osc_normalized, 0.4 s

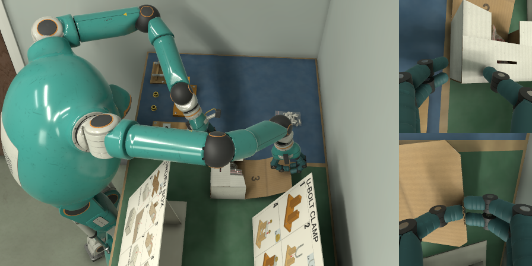R 578 -423 63, 23 -13 -97, 83 -50 26, 0, tips 0 -9 129, 12 5 131, -12 6 131. L 396 -234 78, 25 -51 -82, -50 -80 34, 46, tips 0 32 146, 12 -30 147, -12 -31 147. Base. Camera -184 -1197 1557, 30 55 -78, 88 -48 0

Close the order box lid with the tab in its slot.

[-0.157, 0.098, 0.266, -0.210, -0.358, -0.001, 1.00, 0.000, 0.000, 0.000, 0.000, 0.000, 0.000, 0.000, 0.000, 0.000, 0.000, 0.000, 0.000, 0.000, 0.000, 0.000, 0.51, 0.000, 0.000, 0.000, 0.000, 0.000, 0.000, 0.000, 0.000, 0.000, 0.000, 0.000, 0.000]
